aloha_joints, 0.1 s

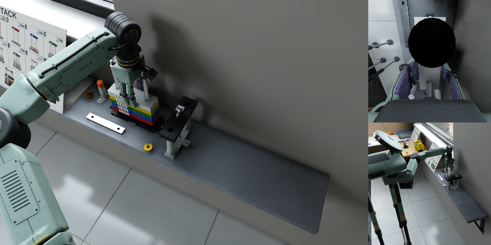R joints -58 104 81 86 -103 -100 -112, 760 131 130, 0 0 -100, 99 -14 0, 50. Torso joints 598. Base. Camera 262 -176 806, 54 15 -83, 30 -95 2
[-1.021, 1.810, 1.410, 1.508, -1.802, -1.745, -1.953, 0.41, 0.598, 0.000, 0.000, 0.000]

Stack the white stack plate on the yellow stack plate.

[-1.017, 1.812, 1.408, 1.502, -1.804, -1.750, -1.951, 0.50, 0.598, 0.000, 0.000, 0.000]
